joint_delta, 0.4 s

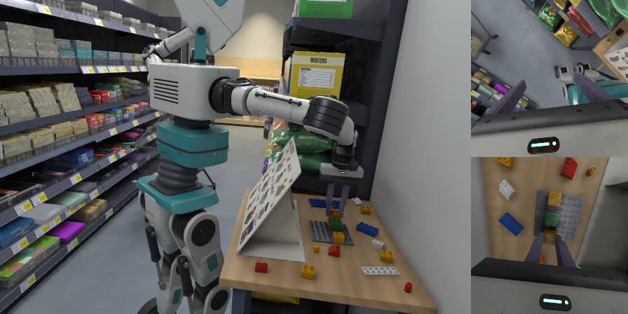R joints 95 94 -116 115 -99 71 -20, 315 -462 55, 0 0 -100, -67 74 0, 31. L joints 138 66 -90 121 133 -115 65, 270 280 409, 0 0 -100, 0 -100 0, 128. Torso joints 397. Base. Camera -581 -958 520, 63 72 -29, 76 -65 5

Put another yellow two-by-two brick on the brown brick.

R493495495494497488500470 B500500500
